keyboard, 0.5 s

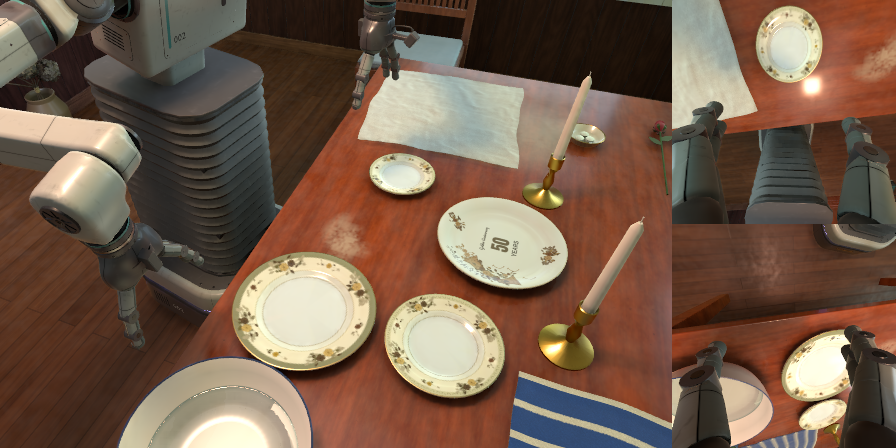R -259 593 454, 14 98 15, 37 -19 91, 126, tips 0 -75 146, 12 74 147, -12 74 147. L 82 507 939, 0 100 0, -53 0 -85, 126, tips 0 75 145, 12 -74 147, -12 -74 147. Camera 714, 0 70 72, 100 0 0

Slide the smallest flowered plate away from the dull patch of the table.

R> d84 f17 w21 k1 q17 L> d1
